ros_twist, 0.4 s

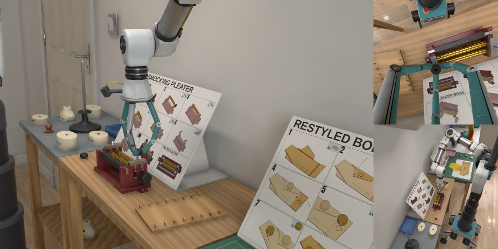R 377 -27 110, 1 0 -100, 64 77 0, 19, tips 0 -15 197, 13 8 198, -14 9 198. Camera 4 -1041 500, 44 85 -28, 89 -45 3

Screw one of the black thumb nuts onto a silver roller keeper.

twist: {linear: {x: -0.002, y: 0.000, z: -0.010}, angular: {x: 0.00, y: 0.00, z: 0.00}}
gripper: {position: 0.021}
thumb: {thumb_x: 0.000, thumb_y: 0.000, thumb_z: 0.000}
index: {index_x: 0.000, index_y: 0.000, index_z: 0.000}
middle: {middle_x: 0.000, middle_y: 0.000, middle_z: 0.000}
